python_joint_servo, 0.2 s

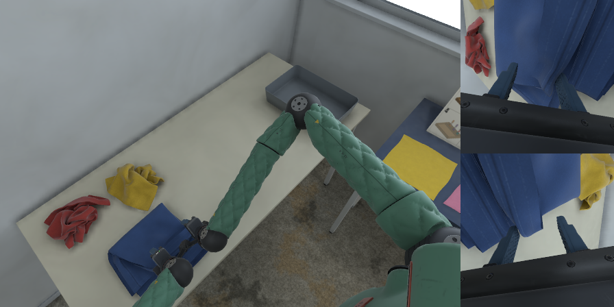R joints 92 20 -121 116 33 -73 24, 715 47 92, 68 3 -74, 73 3 68, 60. L joints 73 53 -101 125 24 -73 0, 708 196 95, 67 3 -74, -74 -3 -67, 60. Torso joints 722. Base. Camera 271 263 1219, 42 -41 -81, -71 -71 -1
right.servo_j([1.610, 0.353, -2.112, 2.020, 0.568, -1.282, 0.411])
right.gripper.move(0.060)
left.servo_j([1.283, 0.918, -1.757, 2.187, 0.413, -1.270, 0.007])
left.gripper.move(0.060)
torso.move(0.722)
base.move(0.000, 0.000, 0.000)

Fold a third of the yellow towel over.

right.servo_j([1.628, 0.361, -2.098, 2.051, 0.588, -1.302, 0.407])
left.servo_j([1.298, 0.929, -1.744, 2.218, 0.436, -1.294, 0.000])
